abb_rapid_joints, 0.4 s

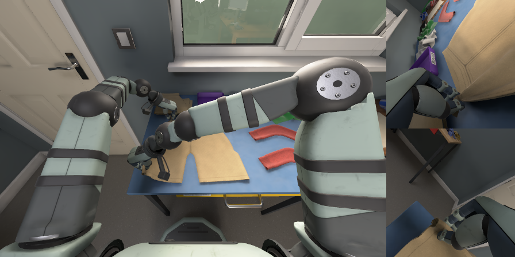R joints 132 1 66 111 14 -9 -53, 324 175 905, 0 9 -100, 3 100 9, 0, tips 11 28 105, 18 40 105, 3 40 106, -11 38 102. L joints 117 -1 -18 51 -69 -32 -27, 604 110 871, 1 1 -100, -23 97 1, 0, tips 13 -30 105, 18 -43 106, 3 -41 106, -10 -38 102. Torso joints 599. Base. Head 0 49. Camera 133 1 1329, 66 0 -75, 0 -100 0
T_ROB_R: MoveAbsJ [132.3,0.8,65.5,111.2,13.6,-8.9,-52.5], vmax, fine, tool0;
T_ROB_R: g_MoveTo 0.0;
T_ROB_R: Set_thumb [11.2,27.8,104.6];
T_ROB_R: Set_index [18.2,39.7,104.7];
T_ROB_R: Set_middle [2.7,40.5,105.9];
T_ROB_R: Set_ring [-10.6,38.4,101.9];
T_ROB_L: MoveAbsJ [116.7,-0.9,-18.0,51.4,-68.8,-31.6,-26.7], vmax, fine, tool0;
T_ROB_L: g_MoveTo 0.0;
T_ROB_L: Set_thumb [13.2,-29.6,105.0];
T_ROB_L: Set_index [18.2,-42.5,105.6];
T_ROB_L: Set_middle [3.2,-41.2,106.4];
T_ROB_L: Set_ring [-10.4,-38.4,102.5];
Set_torso [598.7];
Set_base [0.0,0.0,0.0];
Set_head [0.0,48.7];

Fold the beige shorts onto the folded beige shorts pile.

T_ROB_R: MoveAbsJ [136.4,13.4,65.5,118.6,11.3,-12.2,-54.7], vmax, fine, tool0;
T_ROB_R: g_MoveTo 0.5;
T_ROB_R: Set_thumb [16.2,61.8,88.6];
T_ROB_R: Set_index [15.2,21.7,95.7];
T_ROB_R: Set_middle [4.1,29.3,99.8];
T_ROB_R: Set_ring [-10.5,38.4,102.2];
T_ROB_L: MoveAbsJ [117.1,-0.9,-13.7,46.8,-69.3,-36.3,-22.4], vmax, fine, tool0;
T_ROB_L: Set_thumb [16.4,-62.4,88.8];
T_ROB_L: Set_index [15.4,-22.5,95.7];
T_ROB_L: Set_middle [4.4,-29.8,100.0];
T_ROB_L: Set_ring [-10.4,-39.1,102.5];
Set_base [0.0,-0.1,0.0];
